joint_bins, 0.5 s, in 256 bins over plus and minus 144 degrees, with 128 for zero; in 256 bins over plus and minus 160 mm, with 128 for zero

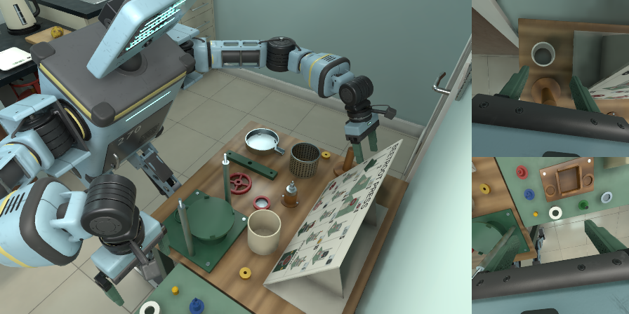R joints 139 60 -89 100 -78 104 -138, 503 -346 993, 0 0 -100, 0 -100 0, 110. L joints 120 43 -87 65 83 -67 12, 723 350 874, 41 -8 -91, -19 -98 0, 70. Torso joints 333. Base. Camera 830 -473 1578, -43 58 -69, 82 58 -3

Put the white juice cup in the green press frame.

128 128 128 128 128 128 128 255 125 118 130 107 131 131 116 162 128 128 128 128
